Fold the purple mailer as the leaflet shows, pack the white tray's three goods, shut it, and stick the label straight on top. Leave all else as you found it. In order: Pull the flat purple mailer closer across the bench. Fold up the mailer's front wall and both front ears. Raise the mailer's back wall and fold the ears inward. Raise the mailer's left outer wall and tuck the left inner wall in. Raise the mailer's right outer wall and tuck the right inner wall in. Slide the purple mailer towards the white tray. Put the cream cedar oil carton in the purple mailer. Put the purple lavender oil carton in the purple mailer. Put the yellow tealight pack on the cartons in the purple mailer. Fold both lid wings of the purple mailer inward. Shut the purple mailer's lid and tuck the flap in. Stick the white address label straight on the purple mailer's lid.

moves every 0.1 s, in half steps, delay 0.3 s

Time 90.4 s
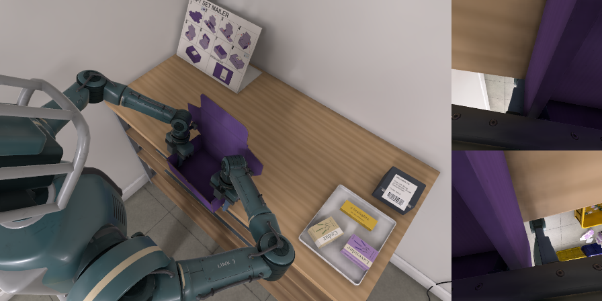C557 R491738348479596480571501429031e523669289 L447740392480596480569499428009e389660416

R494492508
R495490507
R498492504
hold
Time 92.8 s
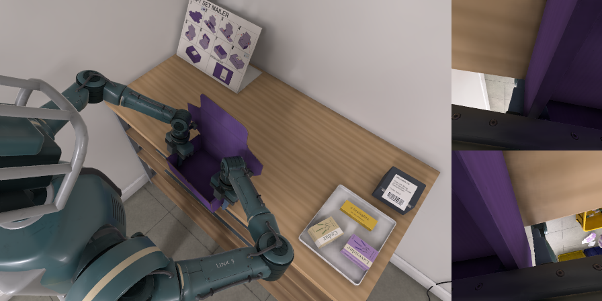C557 R491740349481597483570502429020e523669289 L446741393480596480569500428009e390660416

R493502501496498504488 L497498503
R494502503 L497500503
R491504508497496503500 L487500506499496499500
R485504519497492503500 L475500512499494499500
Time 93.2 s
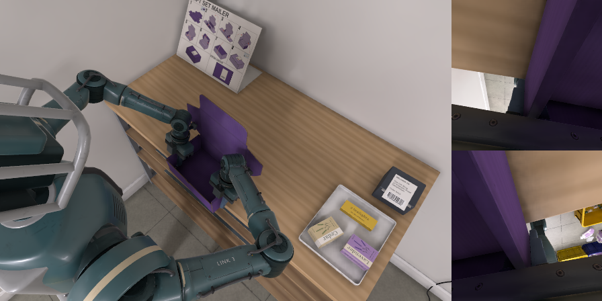C557 R490739350479596480570500429010e522669291 L446740392480596480570500428009e390660416

R480504526497490500500 L470500514499492499500
R482504525497490500500 L472500514500492500500
R489504515 L483500508
L493500504
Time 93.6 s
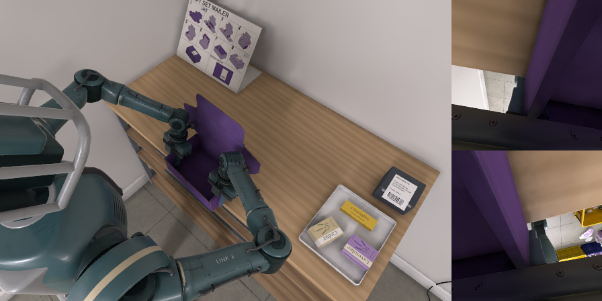C557 R487739353479595479573500431009e520670295 L442740394480596479572500431009e385659417

R499504499499498501500
hold
hold
B501497500
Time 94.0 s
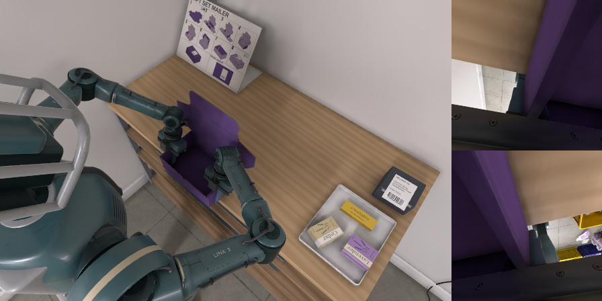C557 R486739355480595478574500433009e519670298 L440740395481596479574500433009e382659418

B503492500
B506486500
B509480500
B511474500
B513470500
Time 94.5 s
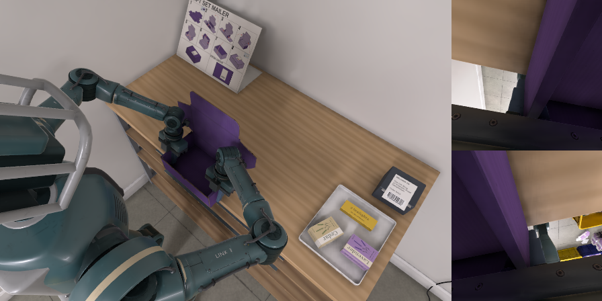C557 R489739354480595478574500433009e522670296 L442740394481596479574500433009e385659417

B514467500
B515465500
B515463500
B516463500
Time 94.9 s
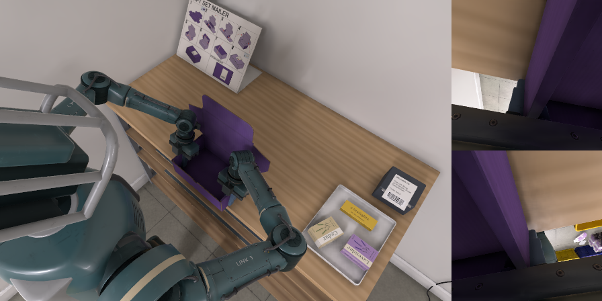C557 R501739350480595478574500433009e534670292 L455740390481596479574500433009e397659412

B516464500
B515465500
B513467500
B512471501
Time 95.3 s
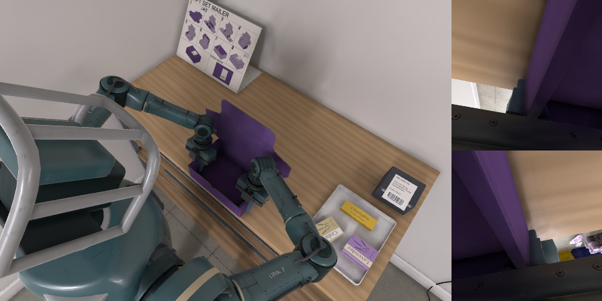C557 R517739345480595478574500433009e550670287 L471740384481596479574500433009e413659407

B511476501
B509481500
B506486500
L500500500 B503492500
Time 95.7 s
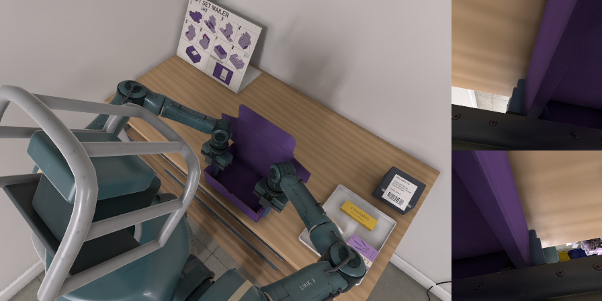C557 R530739340480596478575500433009e563670282 L484740380481596479574500433009e426659402

hold
hold
R499500501500500500500 L499500501500500500500
L500500500
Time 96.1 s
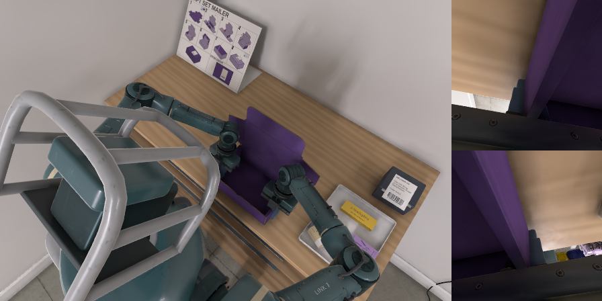C557 R534739339480596478574500433009e567670281 L488740378481596479574500433009e430659401

hold
R500500500
R500500500500500500517 L500500500500500500517
hold
hold
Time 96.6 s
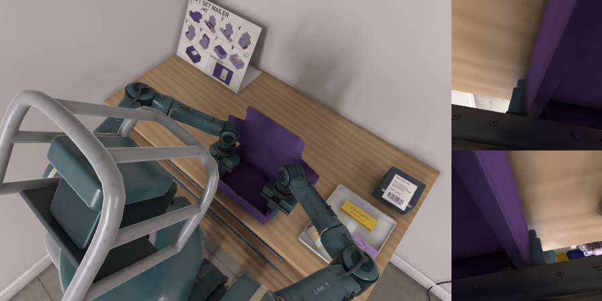C557 R534739339480596478574500433009e567670281 L487740378481596479574500433009e430659401

hold
hold
hold
hold
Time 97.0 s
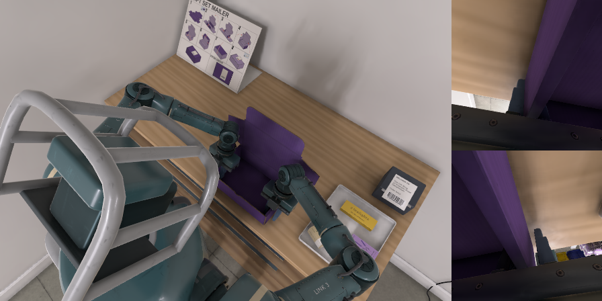C557 R534739339480596478574500433026e567670281 L487740378481596479574500433010e430659401

R500476500507500493500 L500482500504500496500
R500438500518502484500 L501452501512500489500
R503410500525502477500 L501428504518502484500
R506406497525504477540 L501424504521502481500
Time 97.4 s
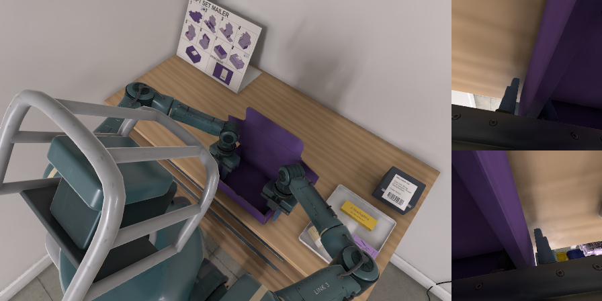C557 R534737339481596480575500433026e567669280 L488739378482596480574500433026e429659401

R525424486521508478540 L501426504521502481500
R551446470515514484540 L501426504519502483540
R579468453509518489540e528468421 L498438510514514477540e453466505
R596484442506522492539 L494462517506534465540e419476500
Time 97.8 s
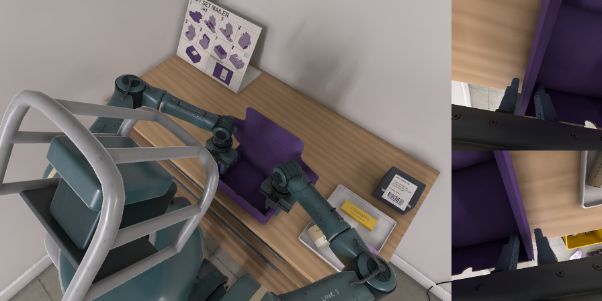C557 R536719338497600497572500431040e573660273 L488724379494600494573500432026e422650403

R605494440505524493500 L488478522502550458540e396494492
R608496443505526493500 L485482522502556455533e388500483
R612502466505532490500 L486482521502556455500
R616510500506540489500 L486480521502556455500
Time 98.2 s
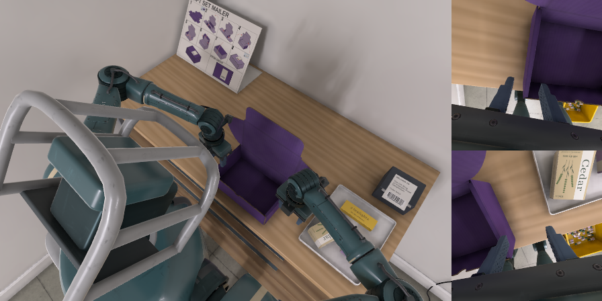C557 R552715328504600503563500422072e578655255 L487715382513599499561491421052e407646403

R586514517505532490500 L485480519501556456500
R540508512 L484480518502556458500
L482480516502554458500
R500498500501500499500 L482480516502552458500
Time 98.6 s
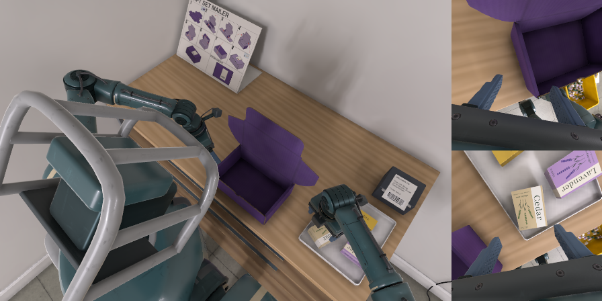C557 R575715323511599505542500409088e578654247 L484711386543590489520479404080e386646397

L482478516502552458500
R500500503 L481478515504554456500
L478478515502556455500
L478476515501556453500
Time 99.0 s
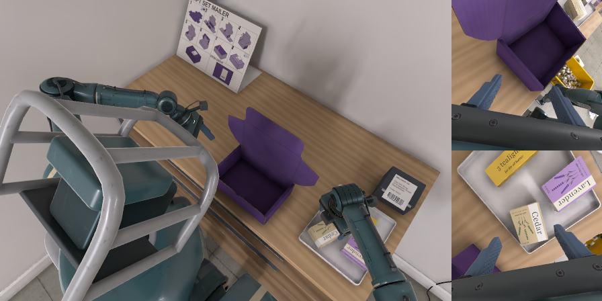C557 R578716324513599505539500408088e578654247 L480706389560574470477480405080e376647392

L481476512501548459500
L490486504501528475500
hold
hold
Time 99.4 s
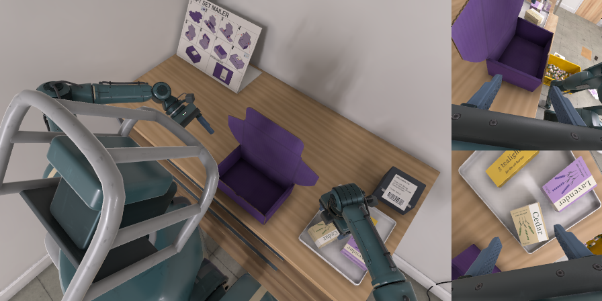C557 R578716325513599506539500408088e578654247 L475701393564552443435497424080e377650392

hold
hold
hold
hold
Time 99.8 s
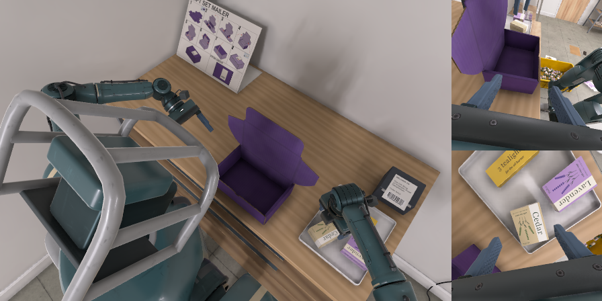C557 R578716325513599506539500408088e578654247 L475700393564550441432500427080e377650392

L501500499
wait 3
R504532496500494500500
R509564492500486500500
R506582492 L500500500
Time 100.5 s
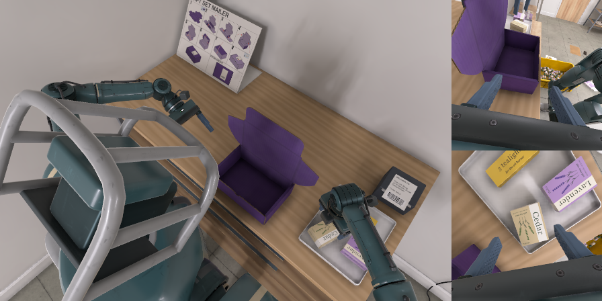C557 R578716325513599506539500408088e578654247 L475700393564550441432500427080e377650392

R502576496500496500500
R499566499
R500550500e497514508
R500528500
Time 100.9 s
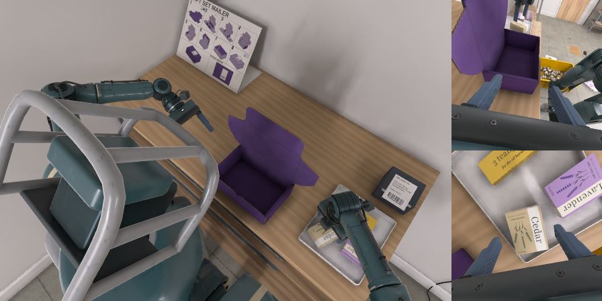C557 R579731323513599506544500410088e577660247 L475700393564550441432500427080e377650392

hold
hold
R500500500500500500495
R500500500
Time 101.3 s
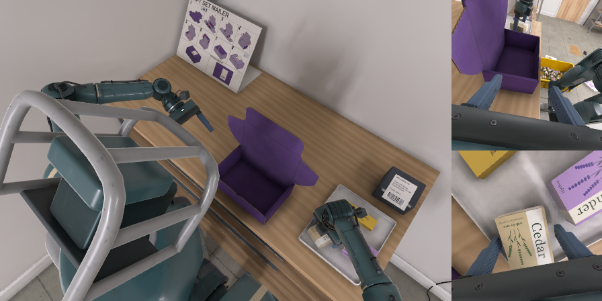C557 R579737323513599506544500410088e577662248 L475700393564550441432500427080e377650392

R500500500500500500495
hold
R500500500500500500495
hold
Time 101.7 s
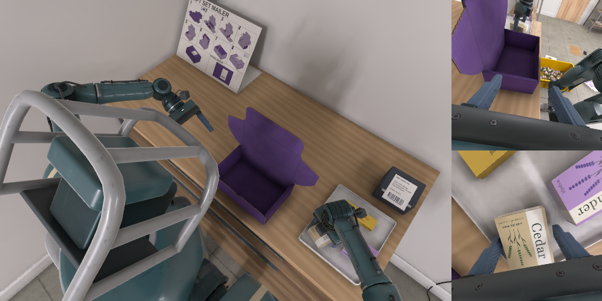C557 R579737323513599506544500410078e577662248 L475700393564550441432500427080e377650392

R500500500500500500495
hold
R500500500500500500495
hold
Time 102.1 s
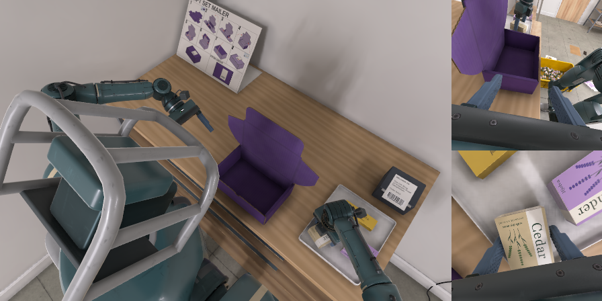C557 R579737323513599506544500410068e577662248 L475700393564550441432500427080e377650392

R500500500500500500495
hold
R500500500500500500495
hold
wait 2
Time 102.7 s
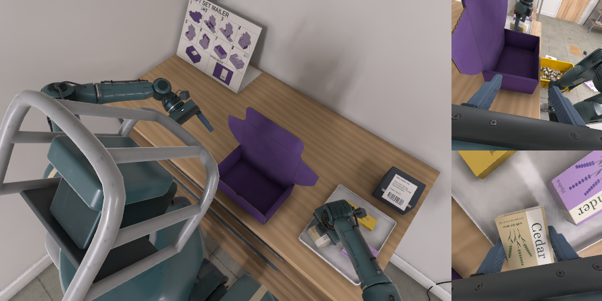C557 R579737323513599506544500410065e577662248 L475700393564550441432500427080e377650392

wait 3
R501476499
R500452500500498500500
R492428500500494500500
R479418495500488500500
R454418491500474500500
R428432489499462501500
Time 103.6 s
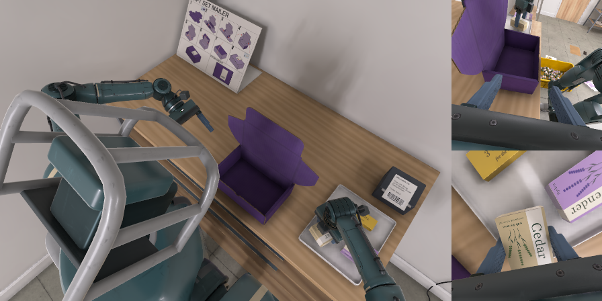C557 R578729323513599506546500411065e577659247 L475700393564550441432500427080e377650392

R415452510499466501500e503484521
R413470538500476500500e503492554
R413488562500486500500e497506586
R414496575500492500500e491512600
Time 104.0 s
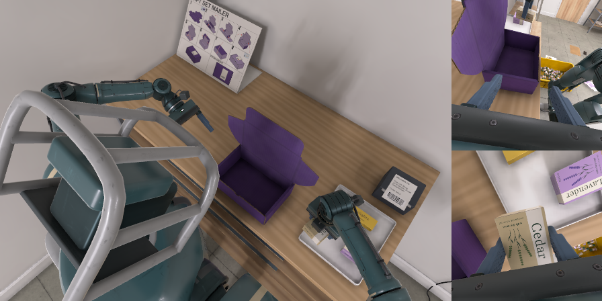C557 R565714322511599509564500423065e578654245 L475700392564550441432500427080e377650392

R417500581e482514608
R417500581501496501500e472512609
R415500582501496501500e465512605
R415498582500496500500e457508604
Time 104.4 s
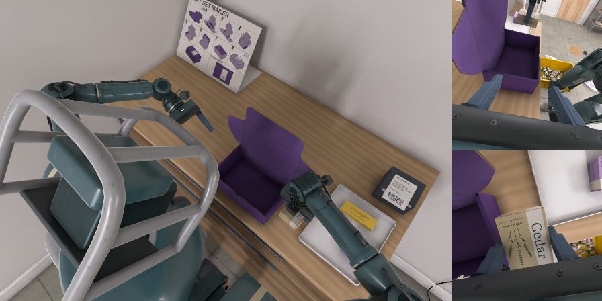C557 R547713337511599509569499428065e576656265 L475701393564550441432500427080e377650392

R415500579500496500500e448508601
R415500579501496499500e442504596
R417500581503496500500e436506588
R420502578503496500500e431502582
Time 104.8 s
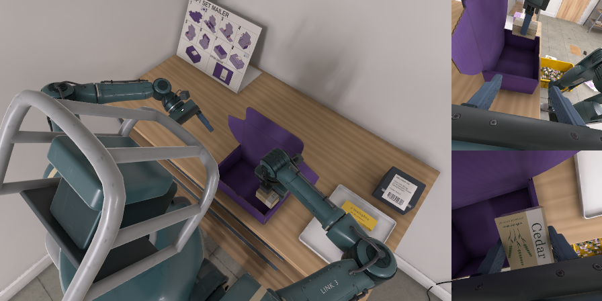C557 R529713354510599509572500430065e567658288 L475700393564550441432500427080e377650392

R430514566500496500500
R447532551
R470556530501498501500
R489574512
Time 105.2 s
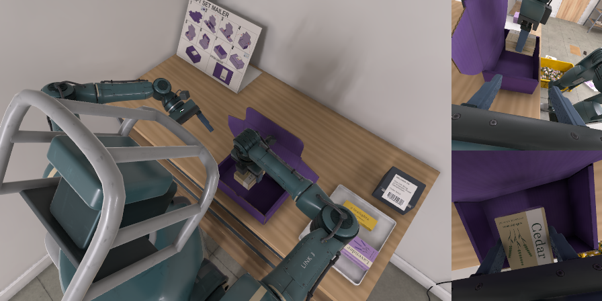C557 R513714370510599510573499432065e553658305 L475700393564550441432500427080e377650392

R500582500
R499578499
R499562499
R501542499501500499514e494514500
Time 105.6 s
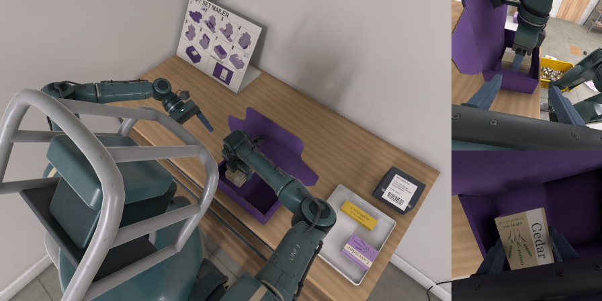C557 R509728374509599510574500433065e547666308 L475700393564550441432500427080e377650392

R503520500
R500504500500500500500
hold
R500500500
